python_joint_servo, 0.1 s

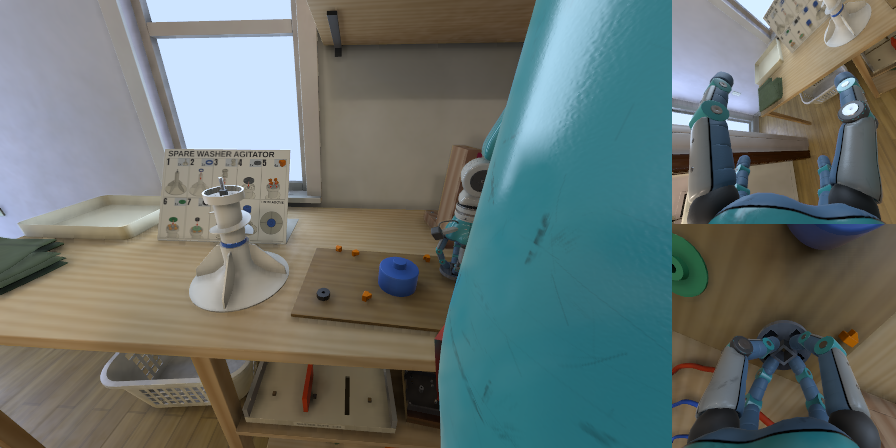R joints 12 108 -82 110 -93 19 -93, 129 -601 44, 0 0 -100, 21 -98 0, 19, tips 0 -16 123, 18 0 123, 0 17 123, -17 0 123. L joints 0 100 22 142 -93 38 -69, 382 254 457, 70 -53 -48, -66 -74 -15, 126, tips 0 73 123, 73 0 123, 0 -73 123, -73 0 123. Torso joints 541. Base. Head -57 26. Camera 126 -77 367, 50 -75 -43, -83 -55 0
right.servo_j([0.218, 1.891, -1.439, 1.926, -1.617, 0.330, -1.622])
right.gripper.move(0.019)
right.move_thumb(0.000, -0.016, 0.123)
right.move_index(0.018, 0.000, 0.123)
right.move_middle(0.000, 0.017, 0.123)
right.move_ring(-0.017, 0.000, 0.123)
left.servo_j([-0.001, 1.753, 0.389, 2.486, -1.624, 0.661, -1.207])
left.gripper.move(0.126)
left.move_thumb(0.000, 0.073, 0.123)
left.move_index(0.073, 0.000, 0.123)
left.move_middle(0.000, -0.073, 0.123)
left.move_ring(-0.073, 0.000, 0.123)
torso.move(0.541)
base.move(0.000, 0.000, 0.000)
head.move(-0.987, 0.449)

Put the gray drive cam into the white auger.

right.servo_j([0.220, 1.906, -1.436, 1.937, -1.596, 0.333, -1.641])
right.gripper.move(0.005)
right.move_thumb(0.000, -0.004, 0.116)
right.move_index(-0.002, 0.000, 0.112)
right.move_middle(0.000, -0.002, 0.112)
right.move_ring(0.003, 0.000, 0.113)
left.servo_j([0.000, 1.753, 0.388, 2.486, -1.624, 0.660, -1.206])
